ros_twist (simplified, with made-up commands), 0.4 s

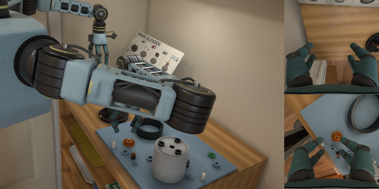R 352 -180 85, 0 0 -100, 74 -67 0, 40, tips 19 -28 131, 19 28 131, -19 28 131, -19 -28 131. L 584 233 160, 0 0 -100, -31 -95 1, 91, tips 18 53 131, 19 -54 131, -19 -53 131, -19 53 131. Base. Camera -208 -672 577, 71 55 -44, 65 -75 10

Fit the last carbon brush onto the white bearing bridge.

right_twist: {linear: {x: -0.038, y: -0.103, z: -0.051}, angular: {x: 0.00, y: 0.01, z: 0.49}}
right_gripper: {position: 0.040}
right_thumb: {thumb_x: 0.000, thumb_y: 0.000, thumb_z: 0.000}
right_index: {index_x: 0.000, index_y: 0.000, index_z: 0.000}
right_middle: {middle_x: 0.000, middle_y: 0.000, middle_z: 0.000}
right_ring: {ring_x: 0.000, ring_y: 0.000, ring_z: 0.000}
left_twist: {linear: {x: 0.000, y: -0.001, z: 0.000}, angular: {x: 0.00, y: 0.00, z: 0.00}}
left_gripper: {position: 0.091}
left_thumb: {thumb_x: 0.000, thumb_y: 0.000, thumb_z: 0.000}
left_index: {index_x: 0.000, index_y: 0.000, index_z: 0.000}
left_middle: {middle_x: 0.000, middle_y: 0.000, middle_z: 0.000}
left_ring: {ring_x: 0.000, ring_y: 0.000, ring_z: 0.000}
cmd_vel: {linear: {x: 0.000, y: 0.000}, angular: {z: 0.000}}
